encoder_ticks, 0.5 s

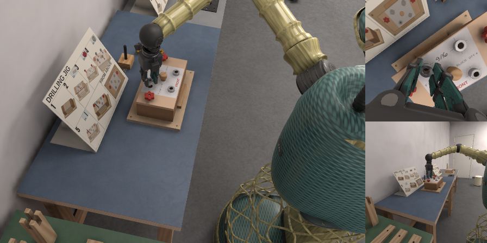R joints 124 55 55 112 -80 -79 109, 692 -315 152, 4 -8 -100, -85 -53 0, 27. Torso joints 590. Base. Camera 560 636 1115, -2 -61 -79, -99 -7 7
3453,2677,2675,3324,1139,1146,3286,27,590,0,0,2048

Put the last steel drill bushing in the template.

3447,2676,2666,3328,1130,1159,3291,0,590,0,0,2048
